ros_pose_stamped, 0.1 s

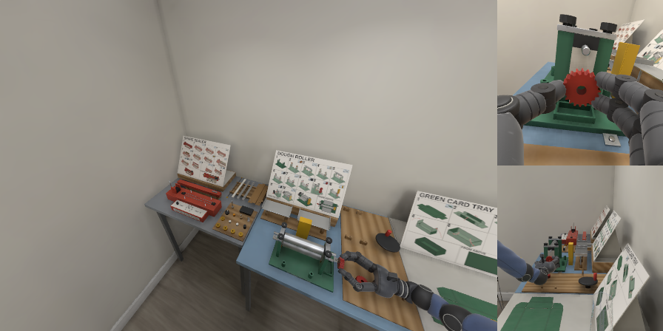R 619 -192 80, 1 100 1, 99 -1 10, 31, tips 0 -28 176, 15 27 177, -15 25 178. Base. Camera 136 28 829, 75 35 -56, 42 -91 -1
pose: {position: {x: 0.6194, y: -0.1923, z: 0.0801}, orientation: {x: -0.475, y: -0.521, z: -0.528, w: 0.474}}
gripper: {position: 0.0315}
thumb: {thumb_x: 0.0000, thumb_y: -0.0279, thumb_z: 0.1760}
index: {index_x: 0.0152, index_y: 0.0269, index_z: 0.1774}
middle: {middle_x: -0.0152, middle_y: 0.0252, middle_z: 0.1778}
base: {forward: 0.0000, left: 0.0000, turn_left: 0.000}

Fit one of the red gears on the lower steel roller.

pose: {position: {x: 0.6199, y: -0.1834, z: 0.0790}, orientation: {x: -0.475, y: -0.524, z: -0.527, w: 0.471}}
gripper: {position: 0.0167}
thumb: {thumb_x: 0.0000, thumb_y: -0.0061, thumb_z: 0.1681}
index: {index_x: 0.0152, index_y: 0.0102, index_z: 0.1717}
middle: {middle_x: -0.0152, middle_y: 0.0076, middle_z: 0.1718}
base: {forward: 0.0000, left: -0.0001, turn_left: 0.000}
